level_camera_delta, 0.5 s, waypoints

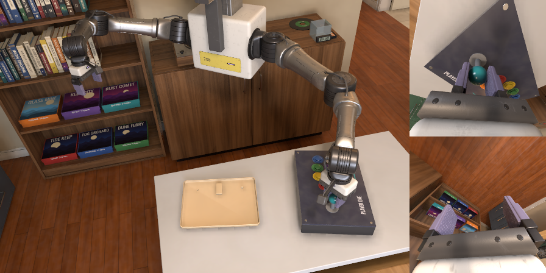R -546 771 1233, 1 100 -2, -43 -1 -90, 94. L 320 936 718, 0 100 0, -61 0 79, 33. Base. Camera 1860, -6 66 75, 100 10 0

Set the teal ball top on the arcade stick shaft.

R500500499500500500500 L499501498500638500491 B500500500
